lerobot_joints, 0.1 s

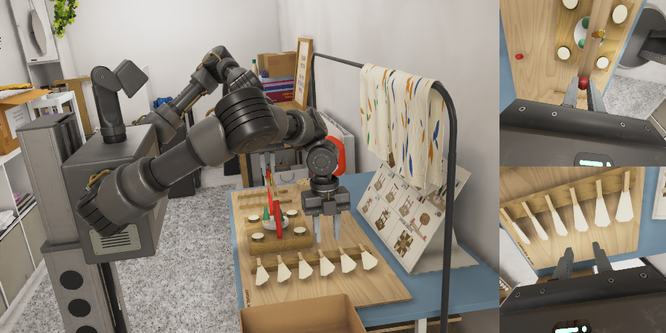R joints 122 19 -127 93 -63 29 -110, 568 -203 881, 0 0 -100, 100 0 0, 36. L joints 129 20 -113 112 -68 31 91, 469 145 946, 0 -1 -100, -100 -1 0, 17. Torso joints 571. Base. Camera 349 -1137 1407, 5 95 -32, 99 -8 -11
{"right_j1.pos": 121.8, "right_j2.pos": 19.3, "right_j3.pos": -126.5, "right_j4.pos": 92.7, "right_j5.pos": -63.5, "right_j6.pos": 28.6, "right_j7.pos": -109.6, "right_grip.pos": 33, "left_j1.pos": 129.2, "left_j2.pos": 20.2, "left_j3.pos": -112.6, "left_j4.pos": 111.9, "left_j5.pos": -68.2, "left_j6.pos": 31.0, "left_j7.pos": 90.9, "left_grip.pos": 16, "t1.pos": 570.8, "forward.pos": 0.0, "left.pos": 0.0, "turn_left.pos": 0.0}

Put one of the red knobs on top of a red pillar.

{"right_j1.pos": 121.8, "right_j2.pos": 19.3, "right_j3.pos": -126.6, "right_j4.pos": 92.6, "right_j5.pos": -63.5, "right_j6.pos": 28.6, "right_j7.pos": -109.7, "right_grip.pos": 33, "left_j1.pos": 129.1, "left_j2.pos": 20.1, "left_j3.pos": -112.6, "left_j4.pos": 111.9, "left_j5.pos": -68.2, "left_j6.pos": 31.0, "left_j7.pos": 91.0, "left_grip.pos": 25, "t1.pos": 570.8, "forward.pos": 0.0, "left.pos": 0.0, "turn_left.pos": 0.0}
